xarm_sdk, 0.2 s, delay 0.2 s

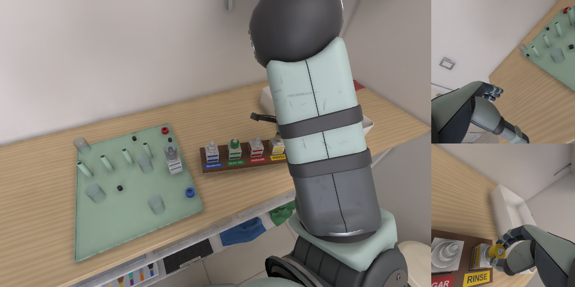R 397 -482 107, -1 0 -100, 46 -89 -1, 21, tips 11 23 104, 21 56 105, 5 56 105, -8 37 47. L 458 326 203, 0 0 -100, -100 0 0, 81, tips 13 10 103, 18 -89 104, 3 -89 105, -11 -90 102. Base. Head -33 48. Camera 120 -43 599, 56 -36 -75, -54 -84 0
right.set_servo_cartesian([396.8, -481.5, 107.4, -179.6, 0.4, 27.4])
right.set_gripper_position(221)
right.move_thumb(11.3, 22.6, 104.3)
right.move_index(20.7, 56.1, 105.0)
right.move_middle(4.8, 56.2, 104.8)
right.move_ring(-8.2, 36.5, 47.1)
left.set_servo_cartesian([457.5, 326.2, 203.3, 179.9, 0.0, -90.0])
left.set_gripper_position(850)
left.move_thumb(12.6, 10.3, 103.3)
left.move_index(17.7, -89.0, 104.3)
left.move_middle(3.4, -89.5, 105.3)
left.move_ring(-10.6, -90.1, 102.1)
base.move(0.0, 0.0, 0.0)
head.move(-32.9, 48.4)

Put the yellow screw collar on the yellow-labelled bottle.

right.set_servo_cartesian([397.4, -479.8, 107.1, -180.1, 0.2, -22.5])
right.set_gripper_position(69)
right.move_thumb(15.3, 41.6, 98.3)
right.move_index(18.9, 46.7, 102.3)
right.move_middle(5.3, 48.2, 101.8)
right.move_ring(-8.2, 36.6, 47.2)
left.set_servo_cartesian([457.2, 326.2, 203.5, 179.9, 0.1, -90.0])
base.move(0.0, 0.1, 0.0)
